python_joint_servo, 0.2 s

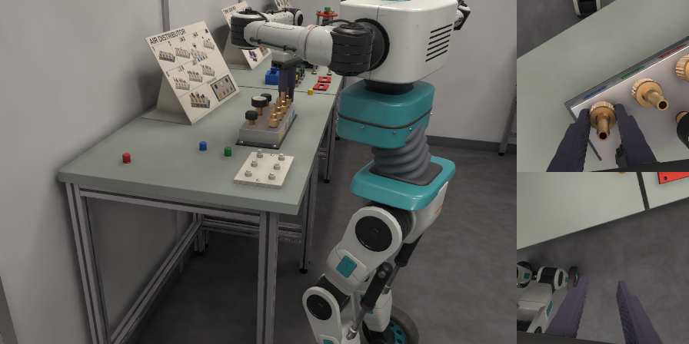R joints 120 93 -100 127 -78 107 39, 300 -399 1028, 0 0 -100, -5 -100 0, 40. L joints 90 -4 -91 78 90 -89 -95, 419 -98 931, 0 0 -100, -4 100 0, 35. Torso joints 369. Base. Camera -396 1185 1390, 53 -73 -43, -81 -59 2
right.servo_j([2.099, 1.614, -1.737, 2.210, -1.367, 1.871, 0.675])
right.gripper.move(0.040)
left.servo_j([1.578, -0.078, -1.591, 1.359, 1.577, -1.551, -1.667])
left.gripper.move(0.035)
torso.move(0.369)
base.move(0.000, 0.000, 0.000)

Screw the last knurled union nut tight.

right.servo_j([2.100, 1.614, -1.736, 2.210, -1.365, 1.873, 0.676])
left.servo_j([1.576, -0.076, -1.585, 1.360, 1.576, -1.554, -2.112])
left.gripper.move(0.022)
torso.move(0.368)
